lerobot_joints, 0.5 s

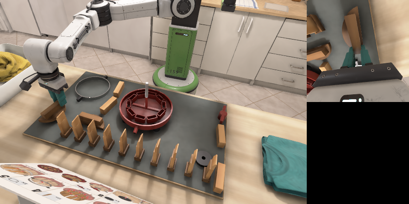R joints 71 84 -91 79 84 -88 -159, 830 -384 63, 0 0 -100, -21 -98 0, 21. Torso joints 382. Base. Camera 1292 97 614, -71 -15 -69, -24 97 5
{"j1.pos": 70.5, "j2.pos": 84.0, "j3.pos": -91.1, "j4.pos": 79.4, "j5.pos": 84.4, "j6.pos": -87.6, "j7.pos": -158.8, "grip.pos": 22, "t1.pos": 382.1, "forward.pos": 0.0, "left.pos": 0.0, "turn_left.pos": 0.0}

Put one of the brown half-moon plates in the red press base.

{"j1.pos": 72.2, "j2.pos": 88.6, "j3.pos": -87.0, "j4.pos": 100.1, "j5.pos": 89.2, "j6.pos": -93.4, "j7.pos": -117.3, "grip.pos": 0, "t1.pos": 381.7, "forward.pos": 0.0, "left.pos": 0.0, "turn_left.pos": 0.0}
